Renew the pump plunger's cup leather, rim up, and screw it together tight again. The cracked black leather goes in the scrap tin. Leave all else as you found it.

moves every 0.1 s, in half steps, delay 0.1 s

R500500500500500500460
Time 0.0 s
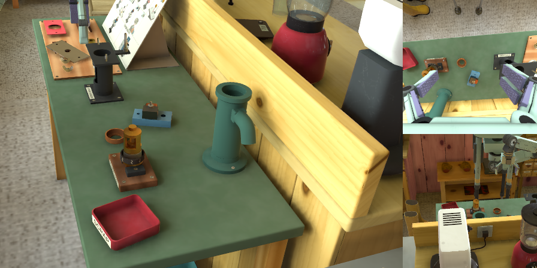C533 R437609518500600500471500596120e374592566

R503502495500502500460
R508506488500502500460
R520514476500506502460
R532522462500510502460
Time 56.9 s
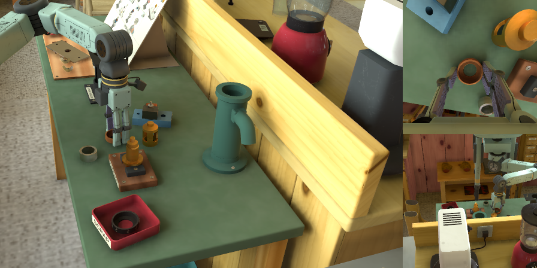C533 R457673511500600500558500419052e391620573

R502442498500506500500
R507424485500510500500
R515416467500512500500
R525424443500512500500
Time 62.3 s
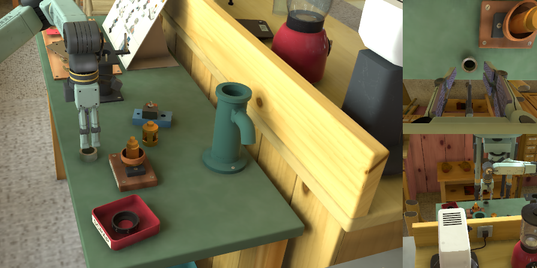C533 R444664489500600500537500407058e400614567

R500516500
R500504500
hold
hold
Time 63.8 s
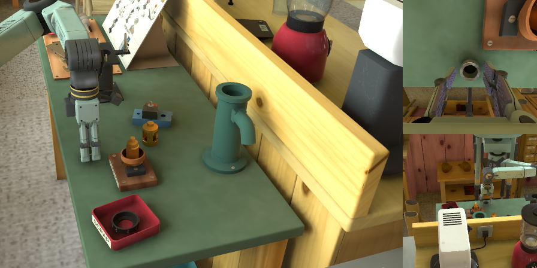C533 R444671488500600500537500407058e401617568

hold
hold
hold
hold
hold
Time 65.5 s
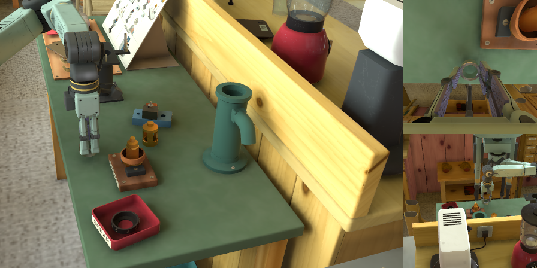C533 R444663488500600500537500407041e401613567

R545414480
R566424470
R579438466e560470447
R589446462e565476440
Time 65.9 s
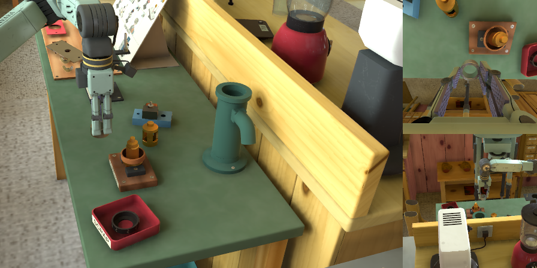C533 R457647483499600500537500407041e410604558

R589458462
R568488472
R546518482
R523530492
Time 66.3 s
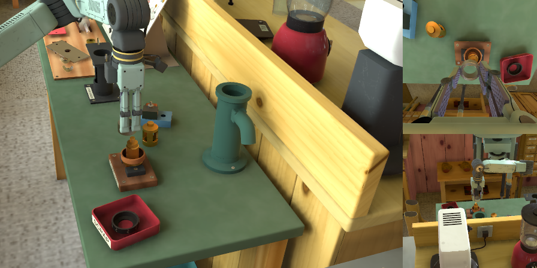C533 R471643477499600500537500407041e420602548

R510526496
hold
R500504500
hold
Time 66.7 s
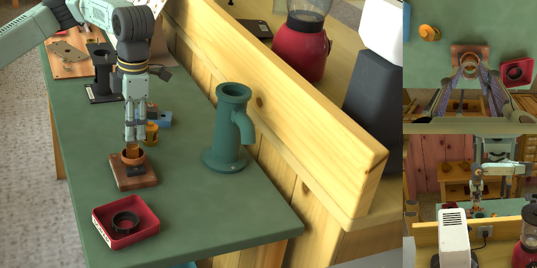C533 R473647476500600500537500407041e421604548

hold
R500506500
R500512500
R500516500
R498518500
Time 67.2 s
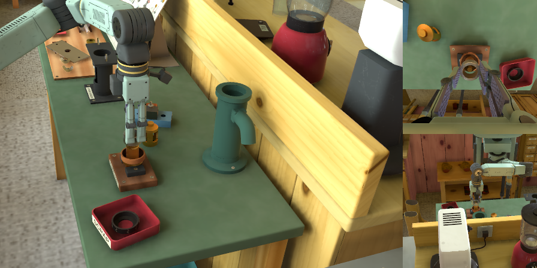C533 R473649476500600500537500407041e421605548

R498520500
R500518502
hold
R500502500
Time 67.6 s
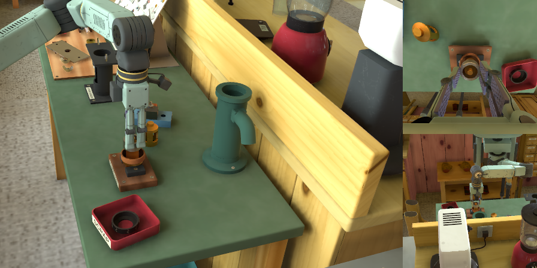C533 R473652476500600500537500407041e421606549

hold
hold
R500508500
R500516500
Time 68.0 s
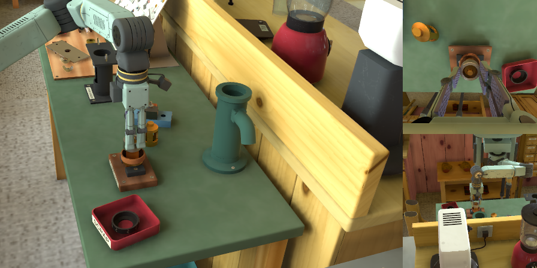C533 R473653476500600500537500407041e421607549

R500526500
R500528500
R500526500
R500516500500500498513
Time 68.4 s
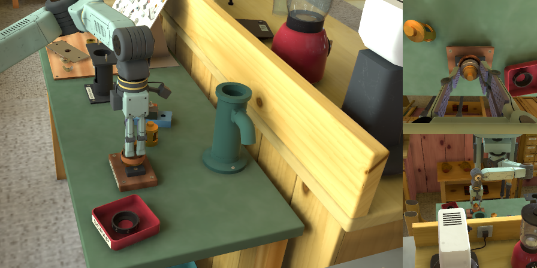C533 R473658476500600500537500407041e422609550

R500508500
hold
hold
hold
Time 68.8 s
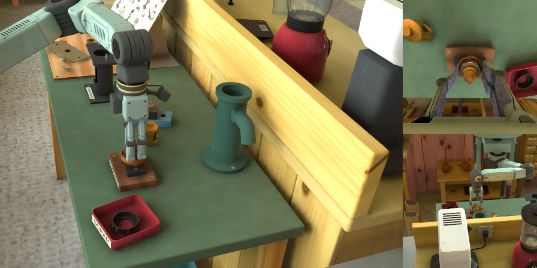C533 R473659476501600500537500407054e421609550

hold
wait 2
R500482500
R500462502500498500503
R501444508500488500500
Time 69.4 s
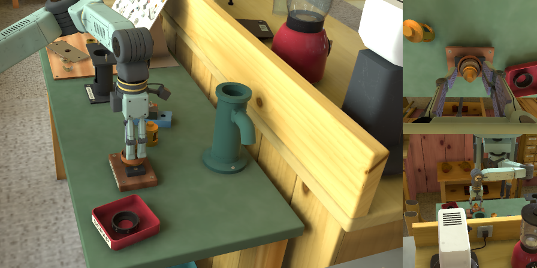C533 R473656476501600500538500407055e421608550

R503440518500476500500
R506454535500470502500
R511472553500468500500e475490519
R516498572500468500500e471506529
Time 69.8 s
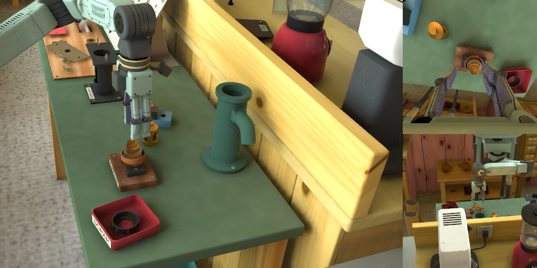C533 R474646483500600500555500417057e417603551

R519514586500468500500
R518526590500470500500
R517530588500472500500
R515532573502474500500
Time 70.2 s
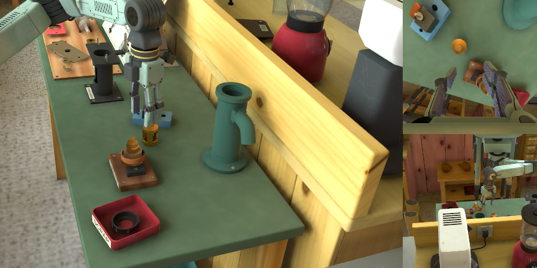C533 R478650501500600499572499431057e409606559

R511534555502476500500
R505528532500482500500
R503522516500486500500
R501512504
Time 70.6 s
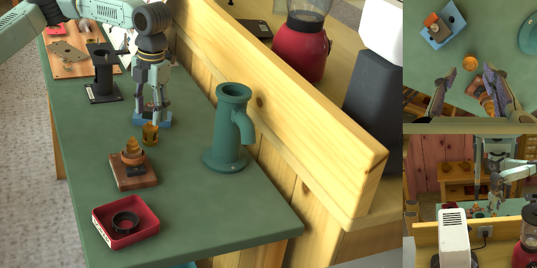C533 R479656510500600500581500442057e406608562

hold
hold
hold
R502508500
R504518499
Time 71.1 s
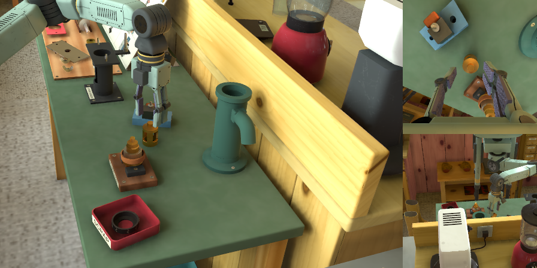C533 R479657510500600500582500443057e406608562

R504532499
R502544500
R500548502
R498546500
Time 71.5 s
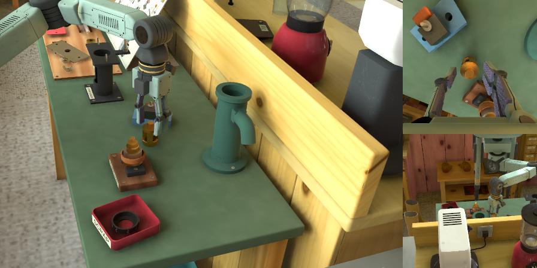C533 R480666510500600500582500442057e407612563

R500536500
R500526500
hold
R500504500
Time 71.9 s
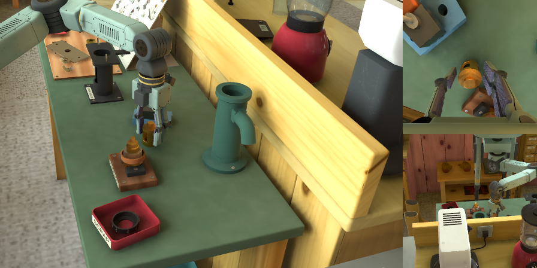C533 R480671510500600500582500442057e407614564

hold
R500500500500498500471
hold
hold
hold
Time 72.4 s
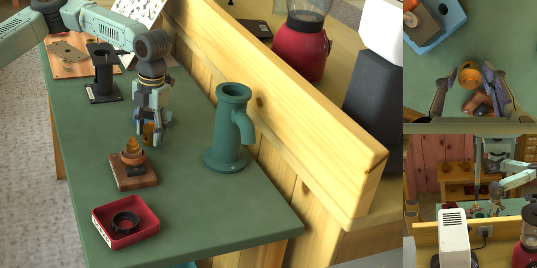C533 R480671510500600500582500443048e407614564

hold
hold
hold
hold
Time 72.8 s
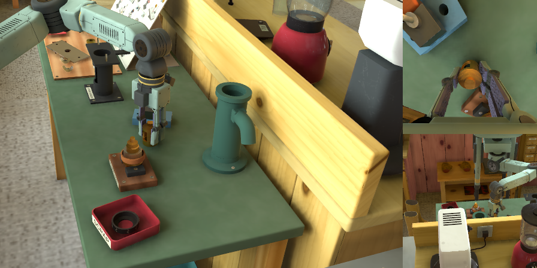C533 R480671510500600500582500443039e407614564

hold
hold
hold
hold
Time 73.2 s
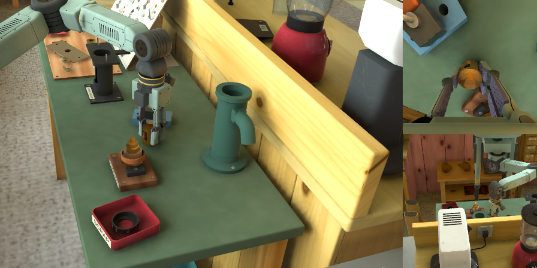C533 R480671510500600500582500443038e407614564

R500492500
R500482500
R499460496500490500500
R498444490500478500500e502474489
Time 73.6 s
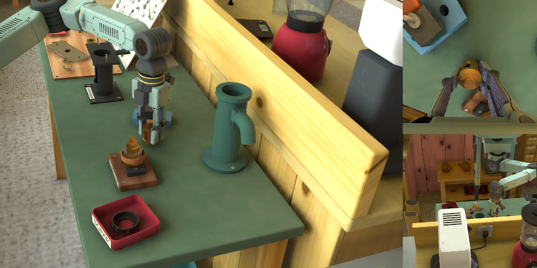C533 R480669510500600500583500444038e407612563

R497434480500470500500
R495436470500466500500
R491442457500464500500
R489448445500466500500
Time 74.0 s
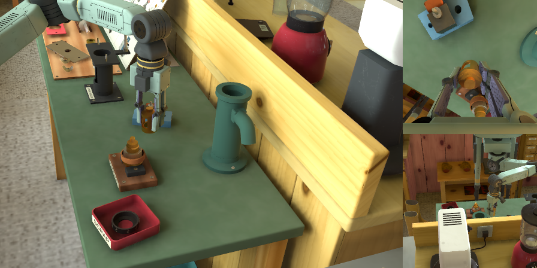C533 R479656505501600500593500464038e408604559

R485452434500466502500e526484473
R484458432500466502500e532494472
R486460431500466500500e525480467
R486460429500466500500e520468462
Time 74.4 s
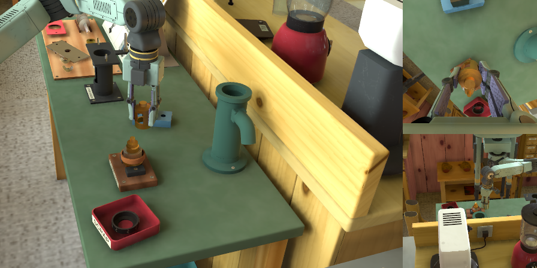C533 R476646491500600500599500488038e413600553

R487470435500468500500e523482468
R488484443498466500500e526500475
R491506461498466500500e518504487
R494522477500470500500e509502494
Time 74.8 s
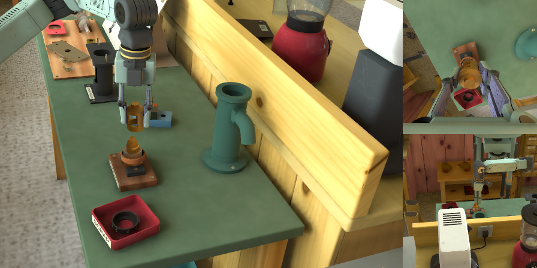C533 R473641478500600500599500513038e418598547

R498528490500482500500
R499522496
R500512500
hold
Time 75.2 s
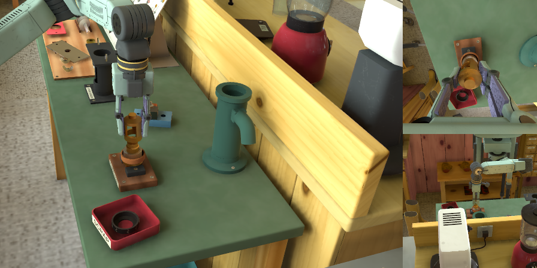C533 R473647476500600500597500524038e418599547

hold
R500504500
R500512500
R500520500
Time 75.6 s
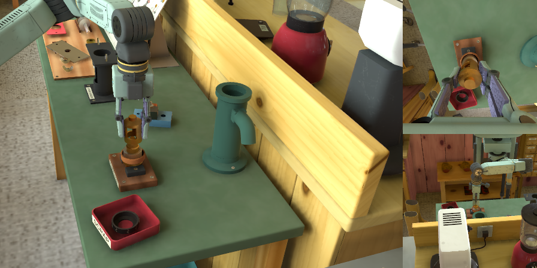C533 R473648476500600500597500524038e418599547

R498522500
R498520500
R500514500
hold
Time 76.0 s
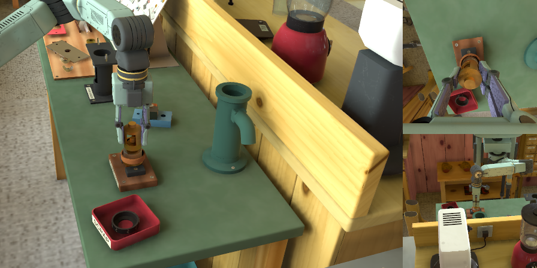C533 R472652476500600500597500523039e419601548

R502502500
hold
hold
R502502500501520496500
R502502500501546496500
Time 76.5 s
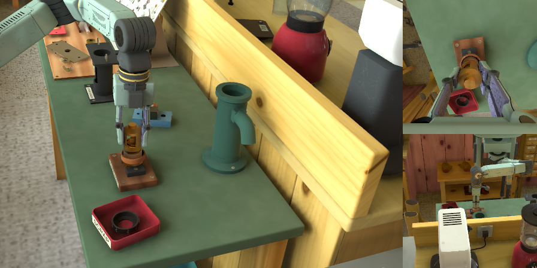C533 R472652476498600500598502518038e420601548

R502502500499576494500
R502502500499598494500
R502502500499608496500e514544510
R502502500497610496500
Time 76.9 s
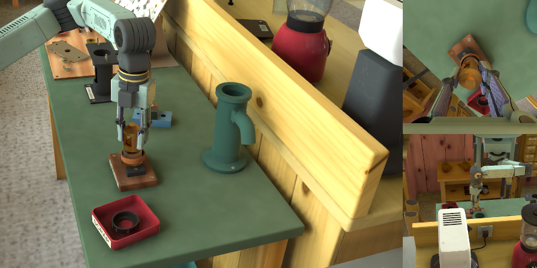C533 R473652476498600501590502456038e423608548

R502502500497610496500
R502502500495612497500e499514508
R500502500496610499500
R500502500496610499500e495504507
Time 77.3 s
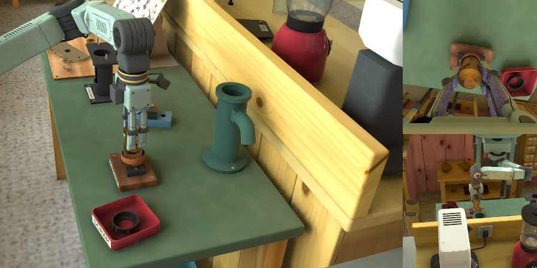C533 R473652476499600502531502405038e424612549

R500502500496610499500e493502507
R500502500494610501500e495506507
R500502500494610501500e495500505
R500502498496608503500
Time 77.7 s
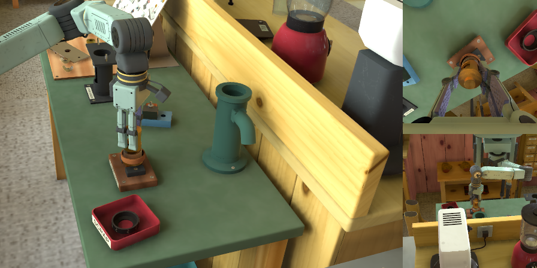C533 R473652476501600502454502411038e423611549

R500502498496610503500e501510504
R500502500496612503500e500506502
R500502500497610505500e502508502
R500502500499610504500e500500500
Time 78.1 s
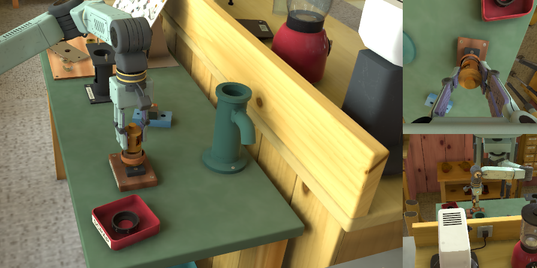C533 R473653476502600501404502471038e423612550

R500502500499608504500
R500502500501608504500e502500498
R500502500501610504500e504502497
R500502500503608504500e503496495
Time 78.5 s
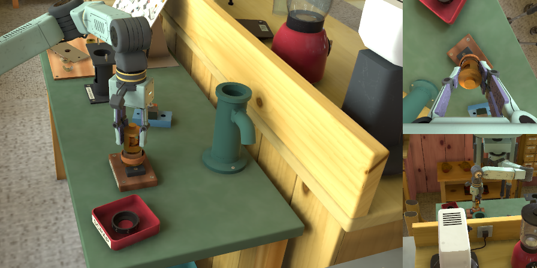C533 R473653476502600499412502548038e423612550

R500502500503608504500e503496495
R500502500505610503500
R500502500505600503500e505496493
R500502500504584501500e501488494
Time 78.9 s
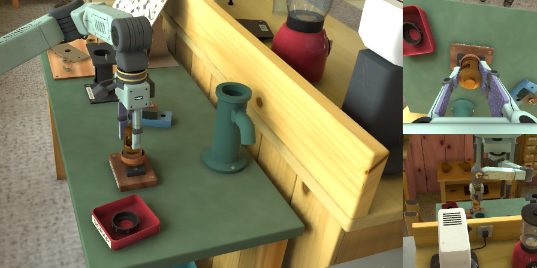C533 R473653476501600498470502595038e423613550

R500502502504556501500
R500502502504528501513
R500502502504508501500
R500500500504490501500
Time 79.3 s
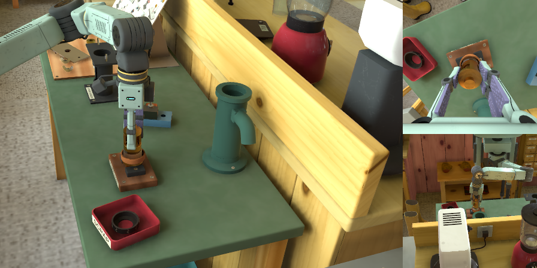C533 R473653476500600499496501600044e423613550

R500496498504454499500
R500496500502420500500
R500498500500400500500
R500500500500388500500
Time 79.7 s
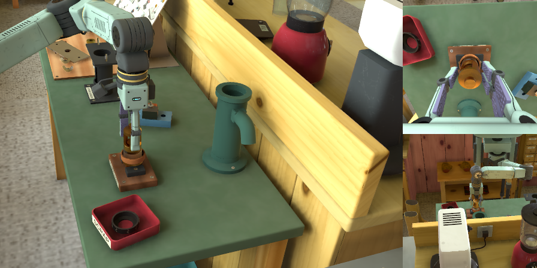C533 R473652476500600500448500586051e422607549

R500500500500386500500e487474498
R500500500500384500500e492486499
R500500500500386500500e498498500
R500500500500384500500e498500502
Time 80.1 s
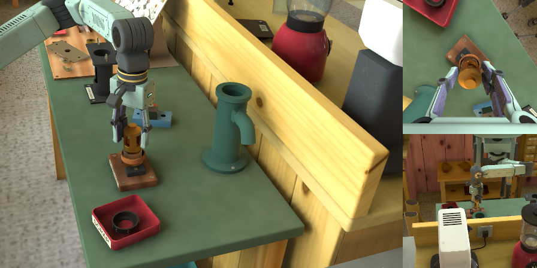C533 R473653476500600500402500519051e420604548

R500500500500386500500e496494501
R500500500500386500500e498498500
R500500500500386500500e498496500
R500500500500386500500e500502502
